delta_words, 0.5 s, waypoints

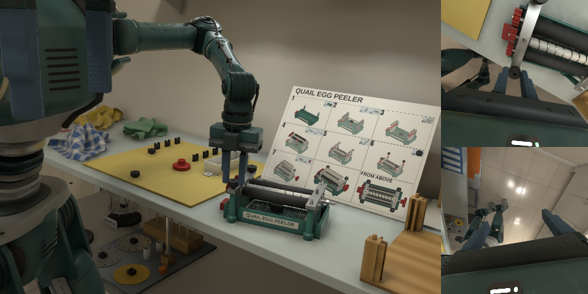R -123 61 358, 0 100 0, -16 0 -99, 110. L 44 346 920, -1 100 0, 94 1 -34, 26. Base. Camera 1304, 1 28 96, 100 -4 0

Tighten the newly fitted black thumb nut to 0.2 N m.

R right 0 L left 1 down 1 cw 63 close 25 B500500500
